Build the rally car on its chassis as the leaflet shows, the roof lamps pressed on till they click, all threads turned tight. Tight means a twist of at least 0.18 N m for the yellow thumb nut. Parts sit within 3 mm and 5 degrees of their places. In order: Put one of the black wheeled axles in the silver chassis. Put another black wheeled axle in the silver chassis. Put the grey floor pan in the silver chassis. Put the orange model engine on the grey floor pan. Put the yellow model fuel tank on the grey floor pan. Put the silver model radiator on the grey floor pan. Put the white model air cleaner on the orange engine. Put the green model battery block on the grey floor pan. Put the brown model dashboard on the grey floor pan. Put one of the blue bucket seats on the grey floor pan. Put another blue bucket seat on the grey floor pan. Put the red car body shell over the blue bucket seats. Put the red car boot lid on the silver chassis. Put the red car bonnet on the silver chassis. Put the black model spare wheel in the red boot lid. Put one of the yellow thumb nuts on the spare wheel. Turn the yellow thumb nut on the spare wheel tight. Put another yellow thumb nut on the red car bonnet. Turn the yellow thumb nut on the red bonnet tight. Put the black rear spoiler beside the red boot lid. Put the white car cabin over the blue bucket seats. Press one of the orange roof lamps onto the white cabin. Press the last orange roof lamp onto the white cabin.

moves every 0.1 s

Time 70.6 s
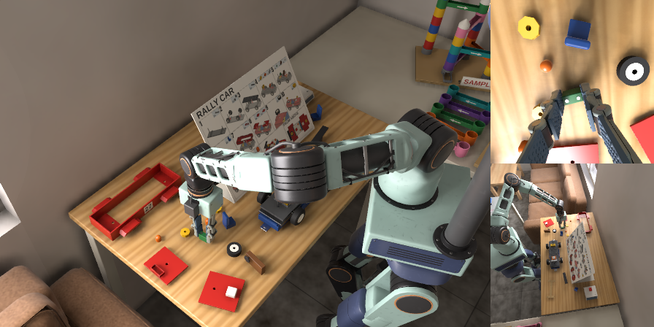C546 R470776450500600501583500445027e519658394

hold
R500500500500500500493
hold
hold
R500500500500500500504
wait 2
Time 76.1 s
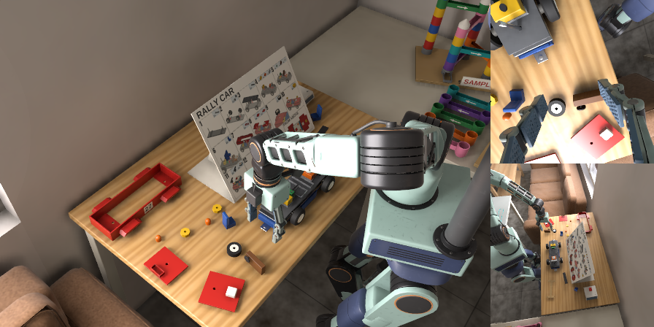C546 R509756436501600501566501425078e550633379

R484524464499503501500e502518485
R489521476499502501500e499515490
R494517487499501501500e496511495
R497511494
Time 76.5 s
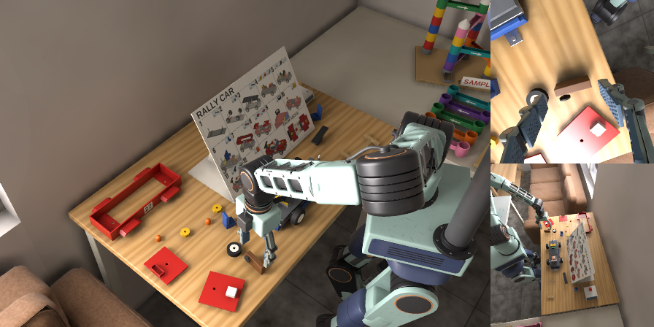C546 R505764427500600501564501423078e550641374

hold
hold
hold
hold
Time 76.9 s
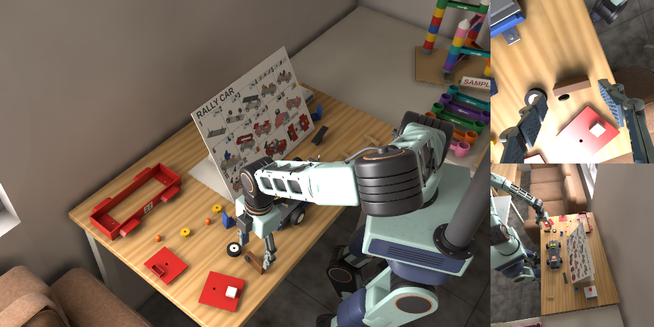C546 R504765427500600501564501423078e550641374

R499507501
R499514501
R500519500
R500520500
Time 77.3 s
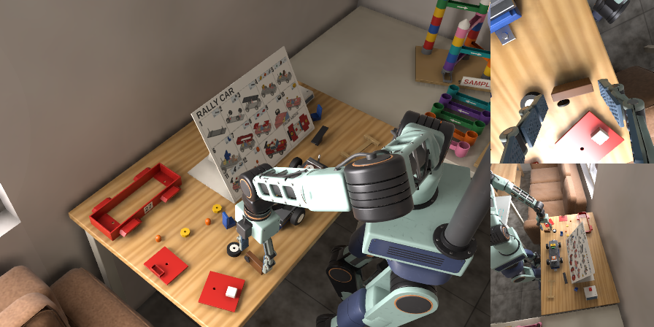C546 R504771427500600501564501423078e547644374

R500516500
R500510500
hold
hold
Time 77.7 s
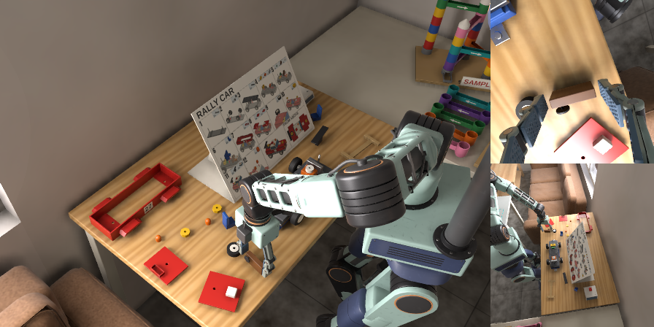C546 R504775427500600501564501423078e544647374

R500500500
R500500500500500500478
Re502503497
hold
hold
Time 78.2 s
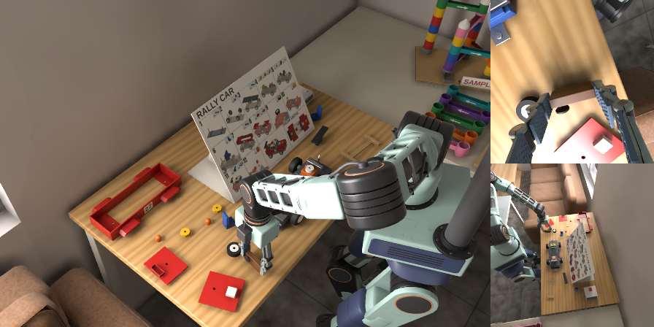C546 R504775427500600501564501423061e545648373

hold
hold
R500500500500500500493
R500500500500500500504
hold
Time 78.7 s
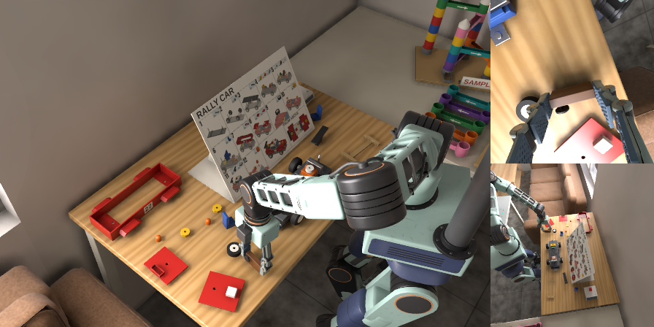C546 R504775427500600501564501423061e545648373

hold
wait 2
R501491501
R503480504
R508471515500499500500
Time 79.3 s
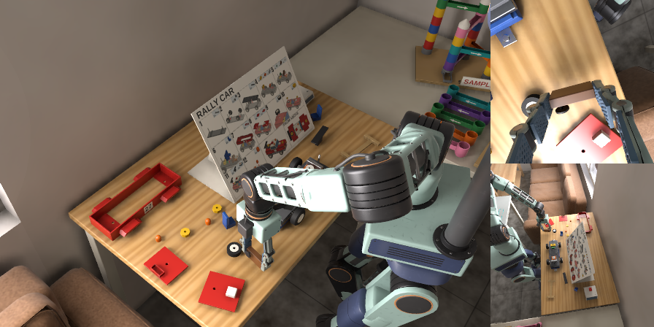C546 R505769429499600501564501423061e546645374

R514465527500497500500e506475512
R519463537500497499500e504473516
R522465541500497499500e501474520
R524465544500497499500e500474522
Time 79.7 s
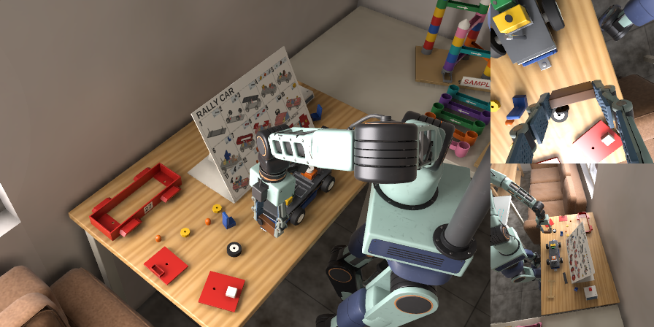C546 R514753445499600500568500427061e548632381

R524466546501496499500e499476524
R525472548501496499500e495479526
R526479550501496499500e488483531
R528494552501496499500e476488539
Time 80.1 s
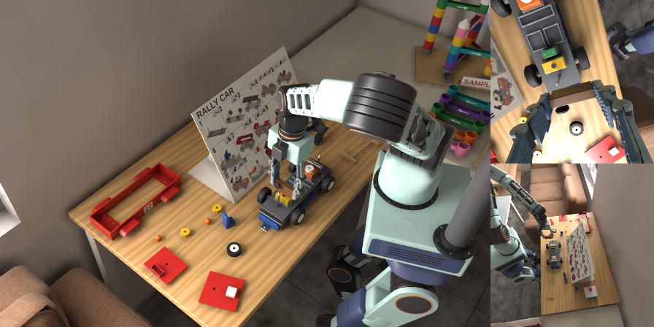C546 R526742465500600500572500431061e546622394

R528509552501496500500e466494548
R527519551501496500500e462500556
R526524549501497500500e462506560
R520526539501497499500
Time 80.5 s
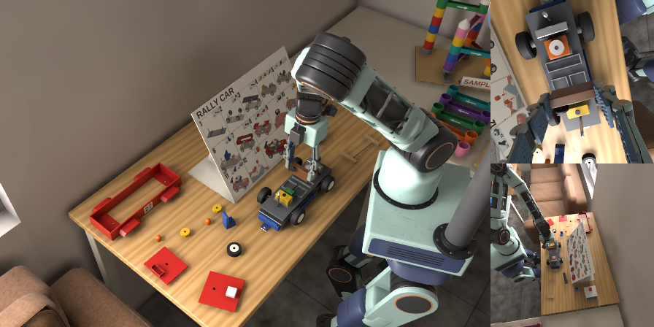C546 R538751486500600500576500435061e531621419

R515527529
R508522515501499500500
R503516504
R501508500
